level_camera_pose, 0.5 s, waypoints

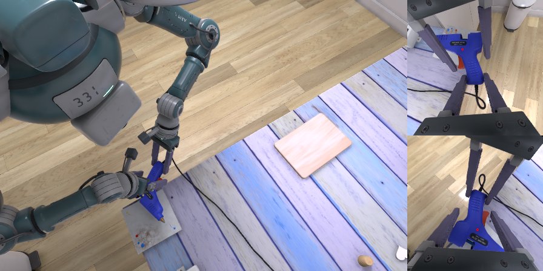R -187 783 241, 23 90 38, 93 -9 -36, 75. L -165 787 282, -25 86 -44, -79 8 61, 40. Camera 865, -3 90 44, 100 3 0
R453696310523590538593491464075 L459697320475586456421508561040

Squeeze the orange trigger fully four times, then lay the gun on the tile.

R454698311523590537593491464035 L459697320475586455421509561030
